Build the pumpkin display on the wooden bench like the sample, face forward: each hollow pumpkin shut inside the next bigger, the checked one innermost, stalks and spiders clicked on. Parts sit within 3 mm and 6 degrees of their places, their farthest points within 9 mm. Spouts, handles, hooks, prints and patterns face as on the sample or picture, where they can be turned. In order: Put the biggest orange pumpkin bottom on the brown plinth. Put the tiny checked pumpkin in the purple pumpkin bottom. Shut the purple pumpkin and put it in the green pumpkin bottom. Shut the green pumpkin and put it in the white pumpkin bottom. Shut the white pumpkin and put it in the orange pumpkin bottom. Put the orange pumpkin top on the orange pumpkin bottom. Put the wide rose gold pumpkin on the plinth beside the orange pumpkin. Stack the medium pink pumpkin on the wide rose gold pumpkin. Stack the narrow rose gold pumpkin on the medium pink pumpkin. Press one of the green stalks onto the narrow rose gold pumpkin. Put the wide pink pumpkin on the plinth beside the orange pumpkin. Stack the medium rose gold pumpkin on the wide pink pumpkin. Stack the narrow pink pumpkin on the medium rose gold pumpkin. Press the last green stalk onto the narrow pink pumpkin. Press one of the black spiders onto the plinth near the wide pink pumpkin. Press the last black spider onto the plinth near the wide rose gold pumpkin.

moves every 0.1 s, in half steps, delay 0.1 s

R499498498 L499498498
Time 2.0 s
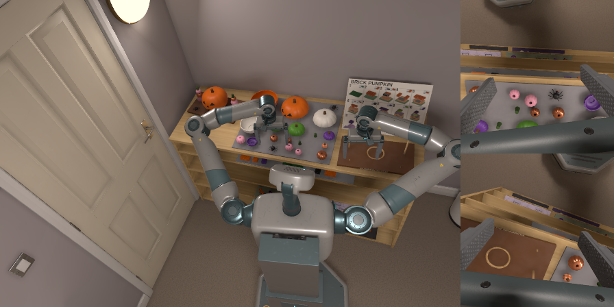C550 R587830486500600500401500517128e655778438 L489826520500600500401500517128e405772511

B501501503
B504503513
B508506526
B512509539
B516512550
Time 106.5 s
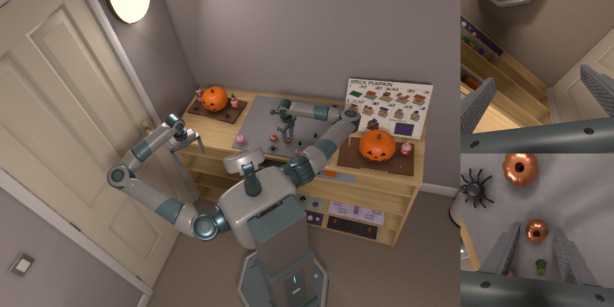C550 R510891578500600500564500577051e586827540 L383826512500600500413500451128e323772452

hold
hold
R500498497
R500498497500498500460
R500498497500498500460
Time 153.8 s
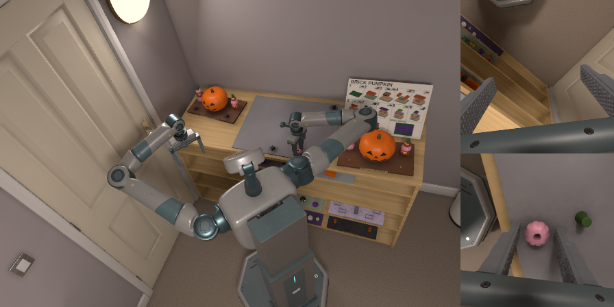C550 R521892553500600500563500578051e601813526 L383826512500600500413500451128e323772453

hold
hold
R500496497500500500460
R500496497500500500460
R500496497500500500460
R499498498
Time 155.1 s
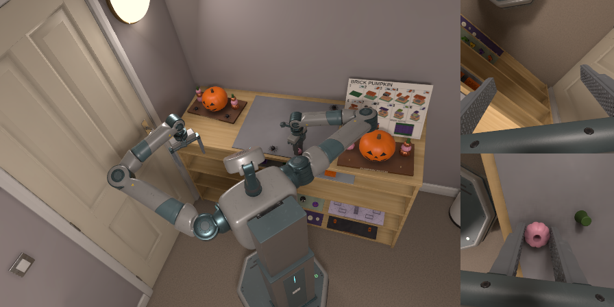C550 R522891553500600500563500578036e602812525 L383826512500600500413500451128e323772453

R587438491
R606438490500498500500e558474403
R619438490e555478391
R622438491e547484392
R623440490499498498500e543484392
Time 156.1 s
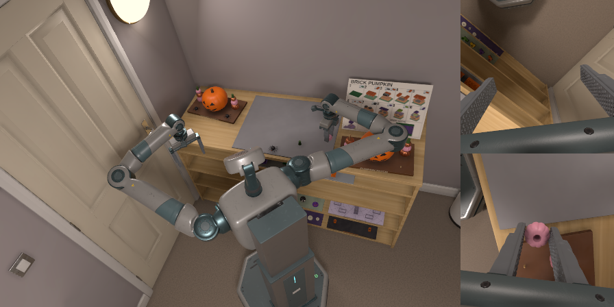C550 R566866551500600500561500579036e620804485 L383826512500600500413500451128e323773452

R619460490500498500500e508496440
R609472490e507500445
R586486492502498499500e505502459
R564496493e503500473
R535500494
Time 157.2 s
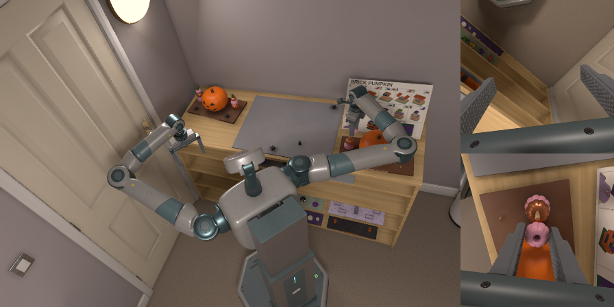C550 R595859549500600500560500580036e623803469 L382826512500600500413500451128e323772453

R480502510
R483516507
R491524501
R496526498
R499522498
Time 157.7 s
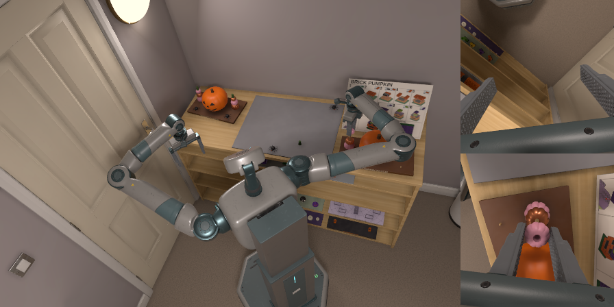C550 R592861551500600500560500580036e622803472 L382826512500600500413500451128e323772453

R499520498
R499512498
hold
hold
hold
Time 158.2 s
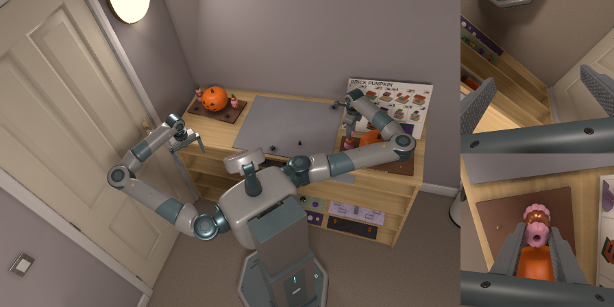C550 R592865551500600500560500580036e622803472 L383826512500600500413500451128e323772453

R499516496
R499536496e500508503
R499544496e500510503
R499538498
R499522498
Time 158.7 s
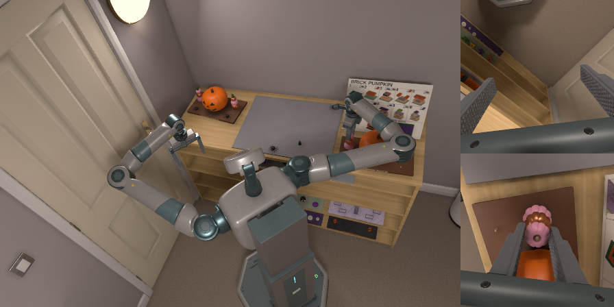C550 R592871551500600500560500580036e622804472 L383826512500600500413500451128e323773453

hold
hold
hold
hold
R499500498500500500512
hold
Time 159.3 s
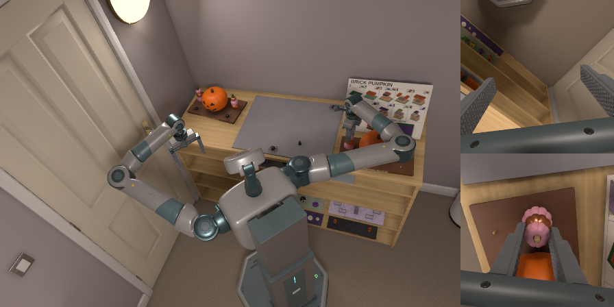C550 R592873551500600500560500580036e623804471 L382826512500600500413500451128e323773453

hold
hold
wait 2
R500472497
R496450498500498500500
R478440504500496500500
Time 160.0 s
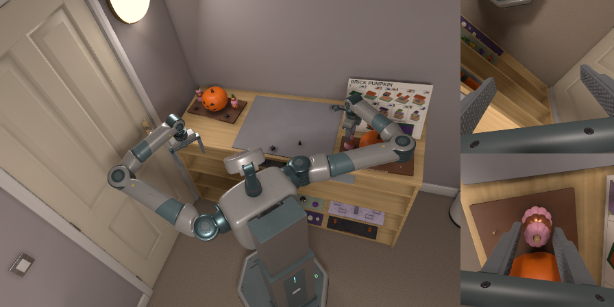C550 R592871551500600500560500580048e622804472 L383826512500600500413500451128e323773453

R457450509500494500500
R437472516500492500500
R424492521500490500500e492508560
R409510524500488500500e486512577
R394520527500486500486
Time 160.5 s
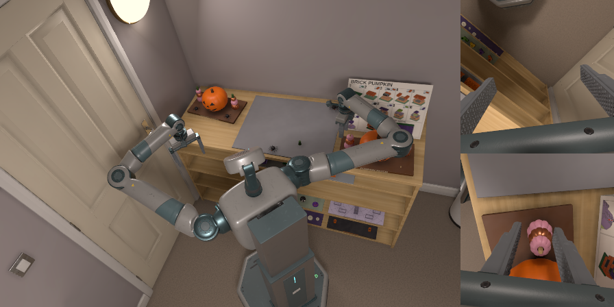C550 R581864554500600500555500583048e622803478 L382826512500600500413500451128e323773453

R382528531500484500500
R376532533500482500500
R373536535500482500500
R373538535500482500500
R371540534501482502500
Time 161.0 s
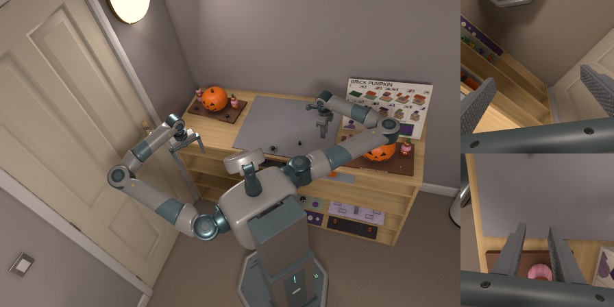C550 R556871562501600500545500589034e616805499 L382826512500600500413500451128e323772453

R376542533501482502500
R383542530501484502500
R395538529501486502500
R416532521501490502500
R439522515501492502500
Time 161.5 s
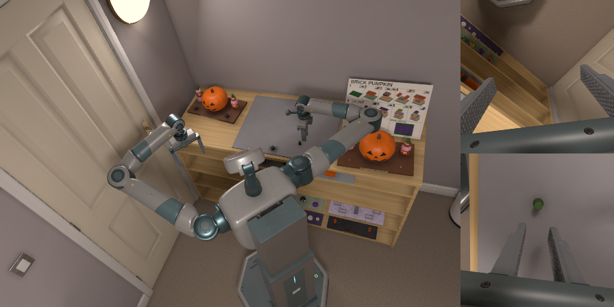C550 R531880569500600500534500594034e604810522 L382826512500600500413500451128e323772453

R467512506
R486504501
hold
hold
hold
R499512498
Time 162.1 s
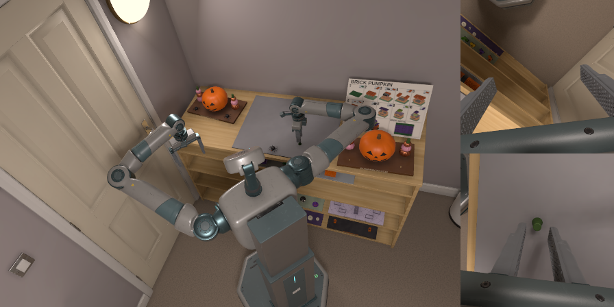C550 R525883570500600500532500595034e599812528 L383826512500600500413500451128e323772452

R499528498
R500542497
R500546497
R500540497
R499530498
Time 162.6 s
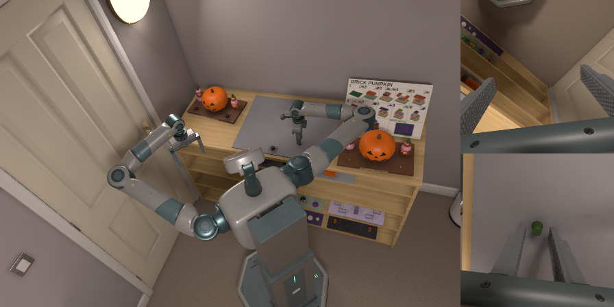C550 R525889570500600500532500595034e599813529 L383826512500600500413500451128e323772452

R498518497
hold
hold
hold
R500496497500500500466
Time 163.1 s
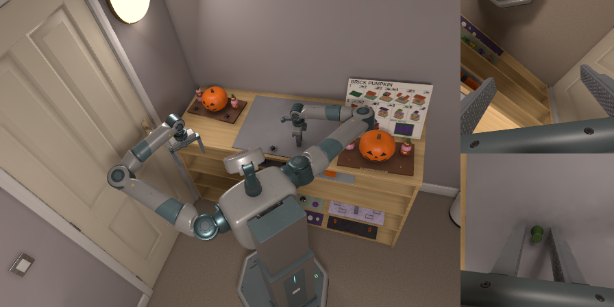C550 R525893570500600500532500595034e599814529 L383826512500600500413500451128e323772452

hold
hold
hold
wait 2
R500478497
R506458495
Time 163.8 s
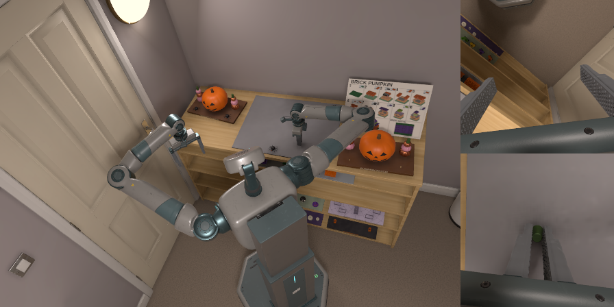C550 R525893570500600500532500595015e599814529 L383826512500600500413500451128e323772452

R527440490
R551434482
R578430475
R595428468
R604426467
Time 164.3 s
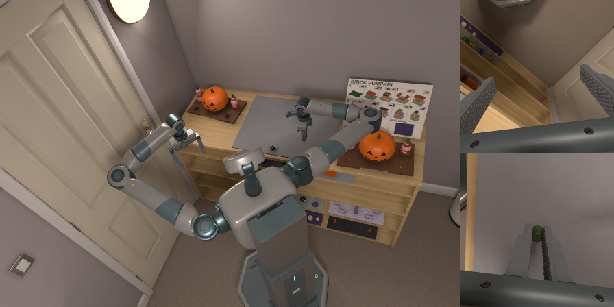C550 R535881568500600500532500595015e604810522 L383826512500600500413500451128e323772452

R607428464e549482408
R610430465e545490406
R612434463
R615438464
R616442463
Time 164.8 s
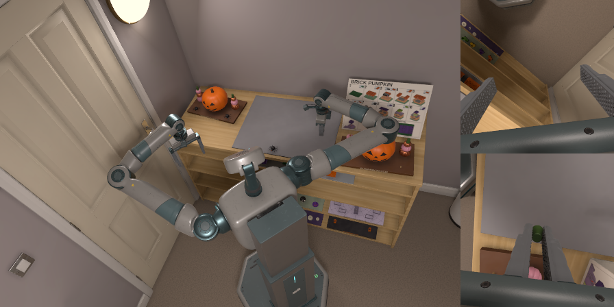C550 R558866561499600500532500595015e616806501 L383826512500600500413500451128e323772452

R616444463
R616446463e519496420
R609452466e514494428
R598460468e509474437
R576468475e506462446
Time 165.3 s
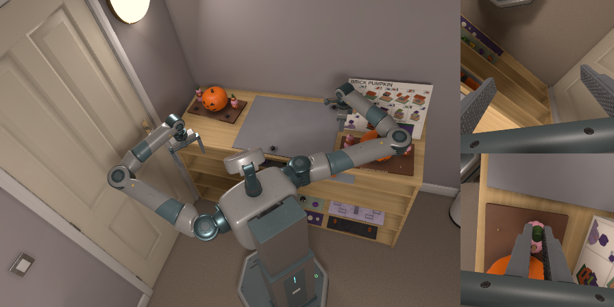C550 R583855554499600500532500595015e621804481 L383826512500600500413500451128e323773452

R556476479e501452460
R531484488e499466478
hold
hold
hold
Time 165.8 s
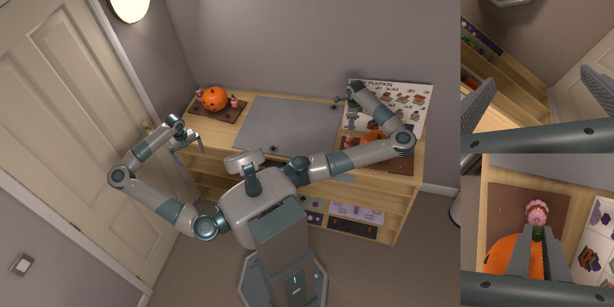C550 R592851551500600500531500595015e622797473 L382826512500600500413500451128e323773452

hold
R499522496
R499546496
R499560496
R498556497
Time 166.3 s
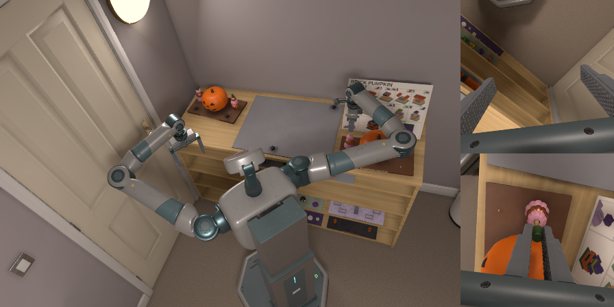C550 R592856551500600500532500595015e622797472 L383826512500600500413500451128e323773453

R498544497
R498532497
hold
R499506498
hold
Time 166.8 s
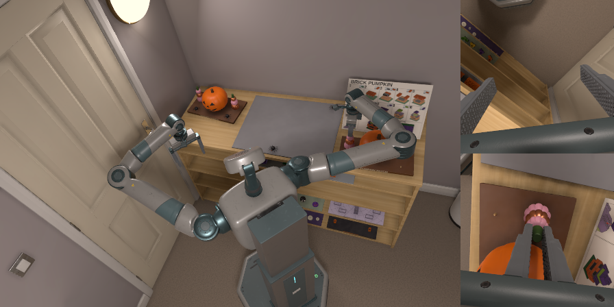C550 R592865551500600500532500595015e622797471 L383826512500600500413500451128e323773453

hold
hold
R500506497e501508502
R500514497
R500520497
R500524497
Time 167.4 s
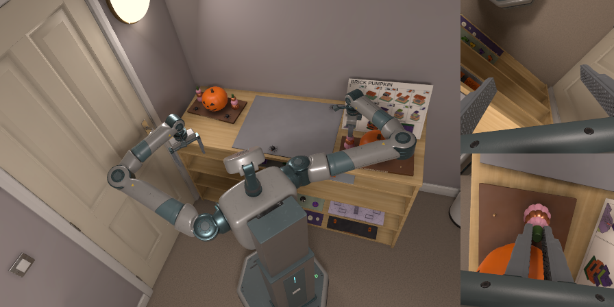C550 R592865551500600500532500595015e622798471 L382826512500600500413500451128e323772453

hold
hold
R500518497
R500510497
R500504497
R500496497
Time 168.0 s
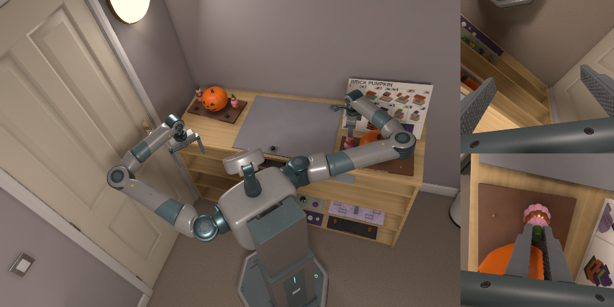C550 R592866551500600500532500595015e622798472 L382827512500600500413500451128e323773453

R500494497
hold
hold
hold
R498496497
hold
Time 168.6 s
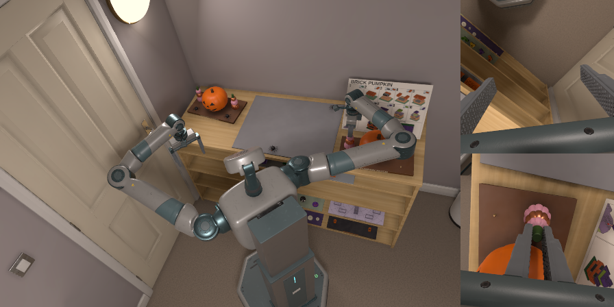C550 R592866551500600500532500595015e622798471 L383826512500600500413500451128e323772453

hold
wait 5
R499498496500500500512
hold
R500498497
hold
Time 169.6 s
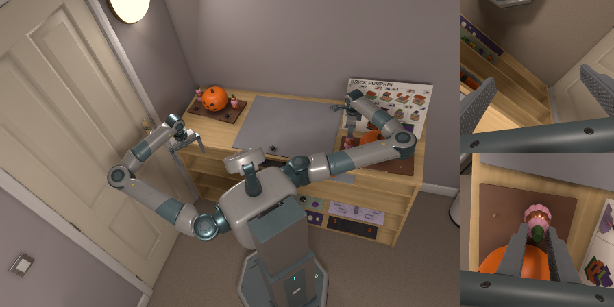C550 R592866551500600500532500595027e622798471 L382826512500600500413500451128e323772452

hold
R499498498
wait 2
R499472498
R499448506502498499500
R493440525500494497500
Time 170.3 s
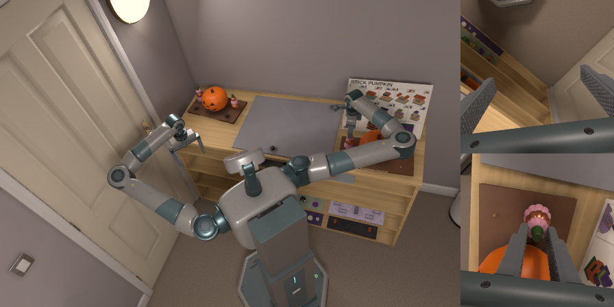C550 R592866551500600500532500595027e622798472 L383826512500600500413500451128e323772453

R486452549499490496500
R480472571498488494500
R479490590498486494500e482518605
R477504605500484493500e474526618
R481512620500482493523e465532626
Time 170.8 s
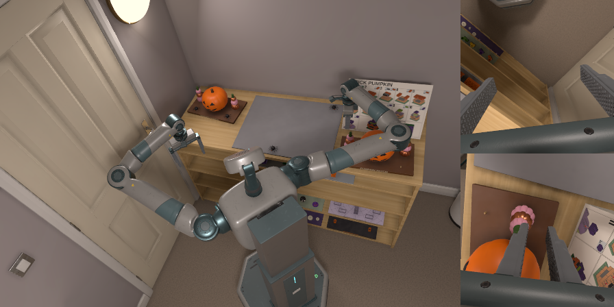C550 R589856562503600499525500597027e620798484 L382826512500600500413500451128e323772453

R483518631501482492500
R489524634501484492500
R493532636501484492500
R497542633501486492500
R501552628500486493500
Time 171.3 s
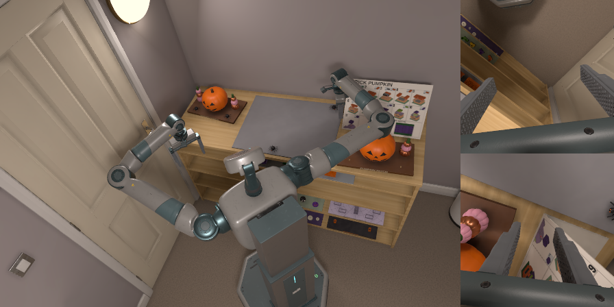C550 R586861590507600499513500599050e611805511 L383826512500600500413500451128e323772452

R503562624501488494500
R505566622503488493500
R506570621503488493500e411538602
R508566613503488493500
R508558603503490493500
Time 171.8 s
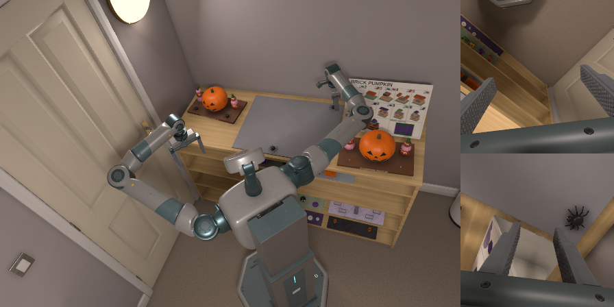C550 R586874617511599499504501600050e594814534 L383826512500600500413500451128e323772452

R507544579503492493500
R505530558
R505514531
R505504514503498498500
hold
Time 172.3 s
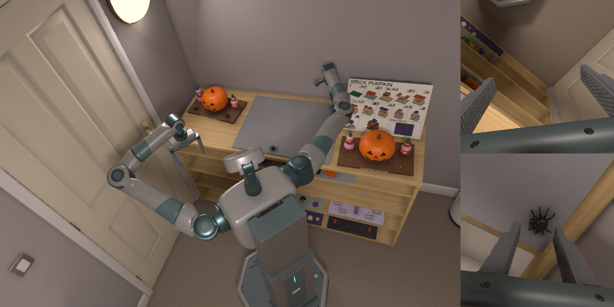C550 R587884634514599499499501600050e578818548 L382826512500600500413500451128e323772452

hold
hold
R498520497
R498542497
R498554497
